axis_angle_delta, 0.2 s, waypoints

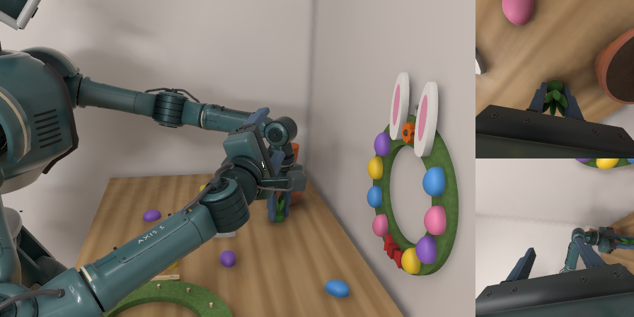R 533 -168 1089, 47 85 22, 35 5 -94, 78. L 604 63 819, 0 0 -100, 87 50 0, 30. Base. Camera 384 -919 1317, 11 94 -33, 99 -12 0

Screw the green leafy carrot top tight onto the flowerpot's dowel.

right position: 0.0 0.2 -0.2; rotation: -0.58 -0.81 0.00 1.0; gripper: 11.0
left position: 0.0 0.0 0.4; gripper: 2.6
base: 0.0 0.0 0.0
